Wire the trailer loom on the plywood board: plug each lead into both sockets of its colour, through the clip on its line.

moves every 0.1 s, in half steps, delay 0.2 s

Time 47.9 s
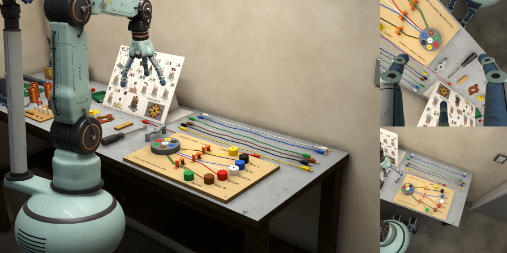C522 R455628677499600500414500551142t500418647i571541647m429541647e415551602

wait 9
R504502497t500501500i499500500m501500500
R522506482495504493500t500512500i490494500m510494500
R543512461490506484500
R558514443488508479500t500511500i491495500m509495500
R565514433485510475500t500507499i491495499m509495499
R571514425482510474500t500506500i491495500m509495500
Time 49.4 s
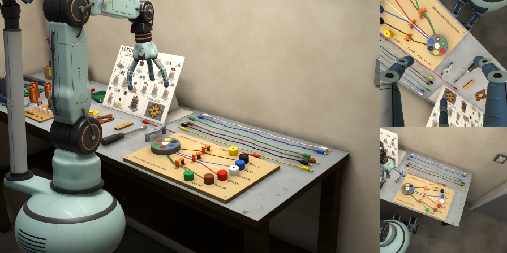C522 R462630671507600495416508553126t500429647i562535647m438535647e415551601

R571512421482510474500t500505500i491495500m509495500
R563506424482508474500t500506500i490494500m510494500
R555502427483506476500t500507500i490494500m510494500
R548500436484506479500t500508500i490494500m510494500
R538500449486504482500t500508500i490494500m510494500
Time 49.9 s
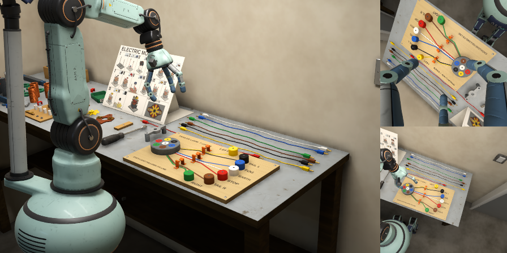C522 R481633651528594478426535557101t500438647i549528647m451528647e411550599

R520500472492502489500t500508500i490494500m510494500
Rt500508500i490494500m510494500
Rt500508500i489494500m511494500
Rt500511500i489494500m511494500
R500500500t500512500i489494500m511494500
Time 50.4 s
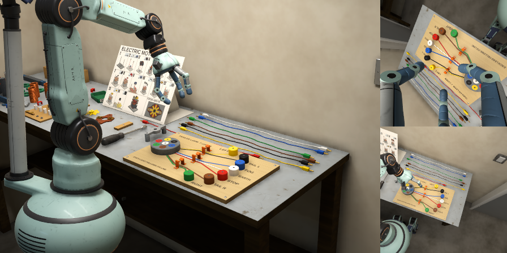C522 R487633641537588470431547555071t500450647i535520647m465520647e410550598

Rt500512500i489494500m511494500
Rt500512500i493496500m507496500 B500497499
Rt500513500i495497500m505497500 B499491498
Rt500513500i496498500m504498500 B498484496
Rt500502499i496498499m504498499 B496477494
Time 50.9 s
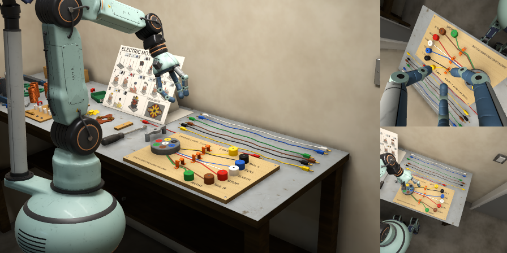C522 R488633641537588470432547555038t500468647i521512647m479512647e410550598

Rt500504498i491495497m509495497 B496472492
Rt500501499i498499499m502499499 B496469491
Rt500507499i495497498m505497498 B495468491
Rt500509498i493495496m507495496 B495468491
Rt500511496i489494494m511494494 B496470491
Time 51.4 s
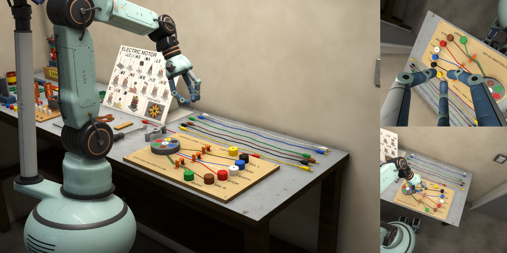C522 R500633630536588469433547557021t500477646i514508645m486508645e420550590

Rt500499501i505503502m495503502 B496473492
Rt500496503 B497478494
B498485496
B499491498
hold
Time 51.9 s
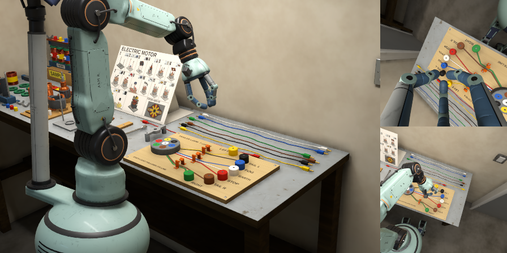C522 R513633618535588468435547559019t500481646i514508645m486508645e432550579

hold
hold
hold
hold
hold
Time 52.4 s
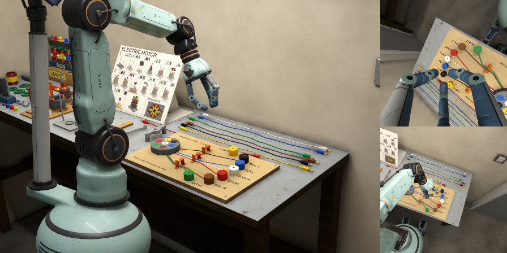C522 R513633617535588468435547559024t500480647i517510646m483510646e433550578

hold
R533514514496502500500t500501500
R570528529489504500500t500504498i496497498m504497498
R598540540487504499500t500501500i500499500m500499500
R611544545488504497500i499500500m501500500
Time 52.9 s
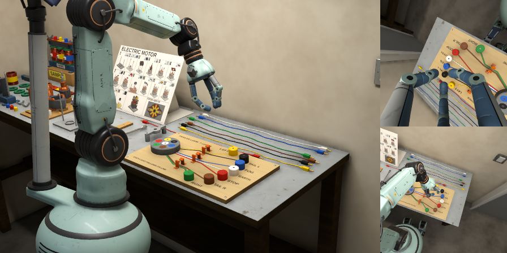C522 R518635618534587466435548559023t500480647i517510646m483510646e436551581

R616544545491502494500i501501501m499501501
R617542546493500491500
R619540546494500487500
R617540546497500486500
R610546543496498488500
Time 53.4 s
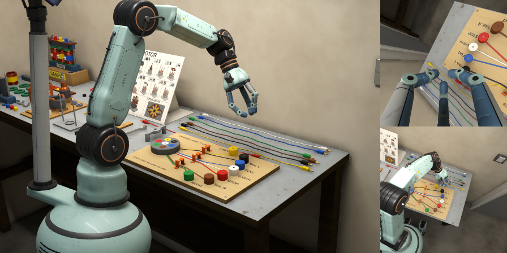C522 R549646631536582456439556556021t500481647i516509646m484509646e462560604

R603554540496498488500
R591564537496496490500
R582570533496496490500
R575570528497496490500
R567570525497496492500
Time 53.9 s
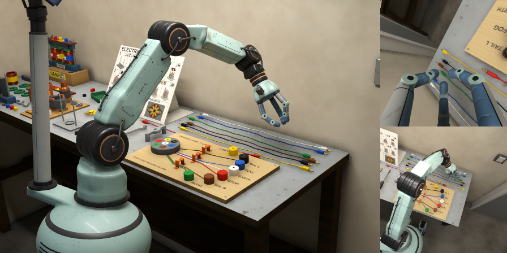C522 R577661642544577453444564553022t500481647i516509646m484509646e484579619

R555568518499496493500
R539562509500498494500
R524554499
R513544494
R507532494
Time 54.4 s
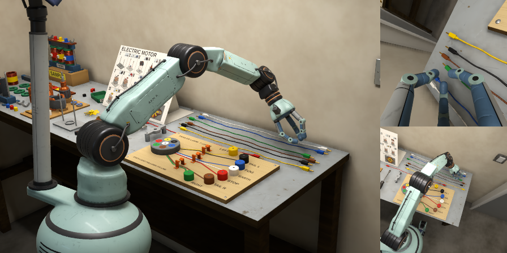C522 R592680646548573452447568551022t500481647i516509646m484509646e497599627

R503518497
R502508501
hold
hold
hold
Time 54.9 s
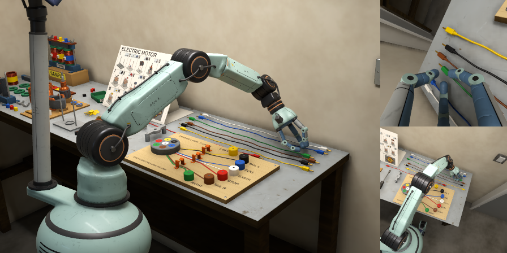C522 R593686645549573453447568551022t500481647i516509646m484509646e499603628

R501502498
R504504495
R507506492
R507506492500502500500
R507506494
R507506494
R507506492500502500500
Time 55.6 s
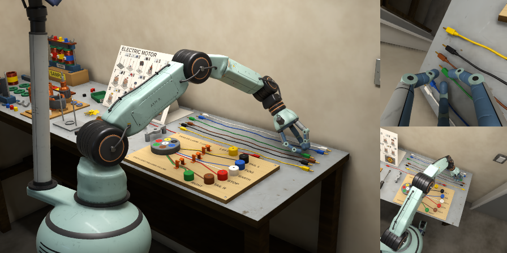C522 R595687644549573453447568551022t500481647i516509646m484509646e500604627

R507506492
R505508493
R503508497
R500508500
R500508500
